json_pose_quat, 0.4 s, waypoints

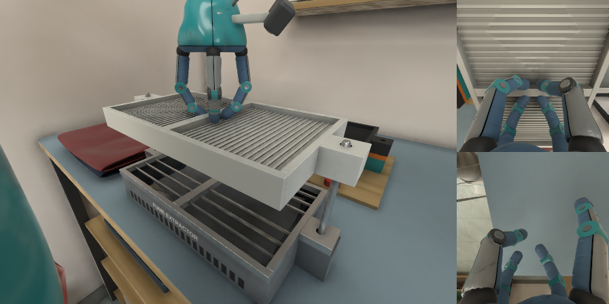R 398 -115 229, 0 0 -100, 80 -61 0, 20, tips 0 -20 123, 75 0 122, 0 14 124, -32 0 123. L 319 289 167, 0 1 -100, -62 -79 -1, 17, tips 0 16 121, 16 0 122, 0 -15 122, -15 0 122. Base. Head 47 27. Camera 139 67 249, 61 65 -45, 73 -68 0
{"right": {"position": [0.398, -0.115, 0.229], "rotation": [0.000, -0.896, -0.444, -0.002], "gripper": 0.020, "thumb": [0.000, -0.020, 0.123], "index": [0.075, 0.000, 0.122], "middle": [0.000, 0.014, 0.124], "ring": [-0.032, 0.000, 0.123]}, "left": {"position": [0.319, 0.289, 0.167], "rotation": [0.003, -0.945, 0.326, 0.001], "gripper": 0.017, "thumb": [0.000, 0.016, 0.121], "index": [0.016, 0.000, 0.122], "middle": [0.000, -0.015, 0.122], "ring": [-0.015, 0.000, 0.122]}, "base": [0.000, 0.000, 0.000], "head": [0.820, 0.470]}

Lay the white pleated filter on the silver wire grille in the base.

{"right": {"gripper": 0.021, "middle": [0.000, 0.014, 0.123]}, "left": {"position": [0.319, 0.289, 0.157], "rotation": [-0.004, -0.945, 0.326, 0.004], "gripper": 0.002, "thumb": [0.000, 0.001, 0.113], "index": [-0.008, 0.001, 0.107], "middle": [0.002, 0.008, 0.107], "ring": [0.008, 0.001, 0.108]}, "head": [0.817, 0.471]}
